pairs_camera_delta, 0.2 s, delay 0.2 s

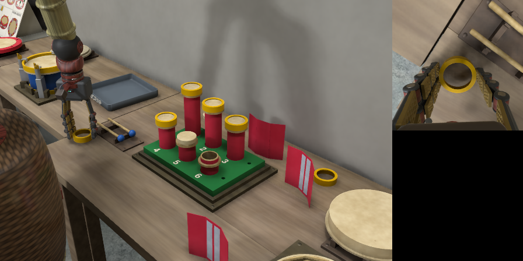R -355 3 1421, 3 87 50, 98 7 -17, 60. Base. Camera 732, -2 -87 -50

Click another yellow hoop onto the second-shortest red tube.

position x=+46 y=-45 z=-55 rotation rx=+0.0 ry=-1.9 rz=-1.0 grip=-8 | base forward=+0 left=+0 turn_left=+0.0
